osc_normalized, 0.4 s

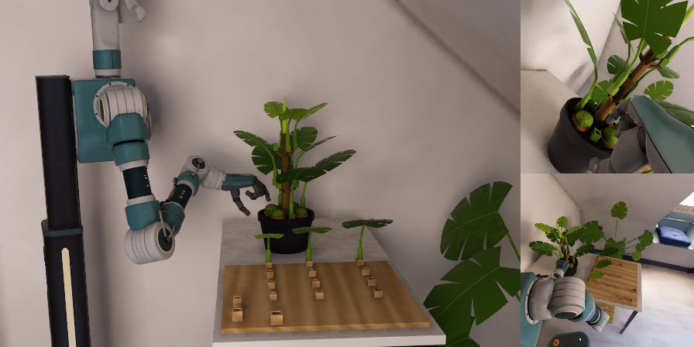R 459 -35 144, 50 -4 -86, 86 -9 51, 39, tips 15 10 124, 15 83 125, 6 44 74, -10 40 66, -21 39 59. Base. Camera -196 -1810 594, 35 92 -19, 93 -36 -2

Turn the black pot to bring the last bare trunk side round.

[0.061, 0.002, -0.107, -0.014, 0.000, 0.015, 0.19, 0.000, 0.000, 0.000, 0.000, 0.000, 0.000, 0.000, 0.000, 0.000, 0.000, 0.000, 0.000, 0.000, 0.000, 0.000, 0.000, 0.000, 0.000]
